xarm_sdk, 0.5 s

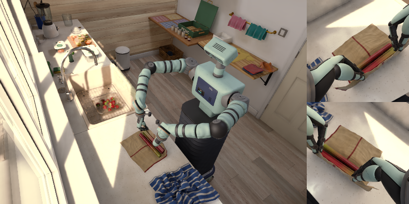R 490 -63 1005, -62 19 -76, 78 10 -61, 0, tips 11 39 105, 19 42 105, 4 47 104. L 475 72 1006, -56 -33 -76, -78 -9 62, 0, tips 14 -35 106, 19 -42 105, 4 -40 106. Base. Camera 966 700 2063, -41 -62 -67, -86 51 6
right.set_servo_cartesian([490.2, -62.7, 1004.6, -141.1, -11.9, 87.5])
right.set_gripper_position(0)
right.move_thumb(11.3, 38.5, 104.8)
right.move_index(18.6, 41.9, 105.5)
right.move_middle(3.8, 47.2, 104.0)
left.set_servo_cartesian([475.2, 71.8, 1005.6, 141.0, -11.8, -73.9])
left.set_gripper_position(0)
left.move_thumb(14.0, -35.1, 105.8)
left.move_index(19.2, -41.6, 105.4)
left.move_middle(4.3, -39.9, 106.5)
base.move(0.0, 0.0, 0.0)

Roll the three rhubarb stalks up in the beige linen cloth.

right.set_servo_cartesian([506.7, -62.2, 1011.6, -140.0, -11.8, 87.2])
right.set_gripper_position(5)
right.move_thumb(15.5, 61.3, 95.1)
right.move_index(15.7, 25.8, 98.0)
right.move_middle(4.0, 43.3, 102.1)
left.set_servo_cartesian([491.2, 73.3, 1011.8, 139.8, -11.5, -73.7])
left.move_thumb(15.7, -61.7, 94.7)
left.move_index(15.9, -26.3, 98.2)
left.move_middle(4.0, -31.0, 101.7)
base.move(0.0, -0.1, 0.0)
